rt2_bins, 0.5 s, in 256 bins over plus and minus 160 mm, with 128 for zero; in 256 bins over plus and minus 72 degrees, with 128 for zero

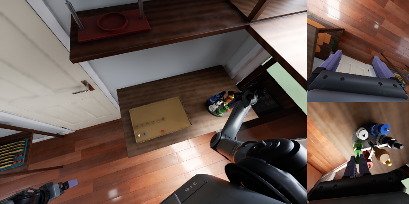R 183 -682 194, 0 0 -100, 78 -63 0, 14. L 301 438 252, 0 0 -100, 0 100 0, 94. Base. Head -31 66. Camera 211 -31 942, 35 -22 -91, -52 -85 0

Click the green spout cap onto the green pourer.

0 127 128 123 128 128 128 255 128 128 128 128 128 128 0 128 128 128 128 128
